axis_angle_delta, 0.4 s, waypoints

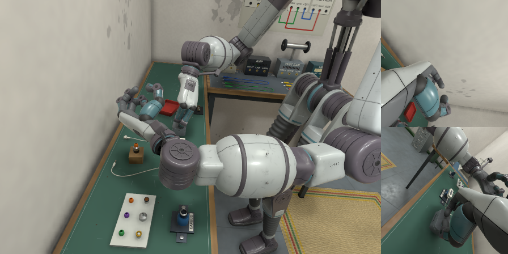R 499 -10 34, 25 -7 -97, 26 97 0, 0, tips 25 43 132, 27 74 134, 9 53 86. L 629 85 221, -24 -86 46, -81 43 39, 10, tips 24 -37 133, 26 -80 135, 8 -54 93. Camera 668 675 489, -25 -80 -55, -97 24 9

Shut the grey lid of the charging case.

right position: 2.4 -0.7 6.7; rotation: -0.80 -0.53 0.28 0.5; gripper: 1.7; thumb: 0.0 -1.0 0.1; index: -0.2 1.0 0.1; middle: 0.0 0.1 0.7
left position: 0.1 0.0 0.2; rotation: -0.13 -0.99 0.07 0.2; gripper: 1.0; thumb: 0.0 0.0 0.0; index: 0.1 0.0 0.0; middle: 0.0 0.0 0.0
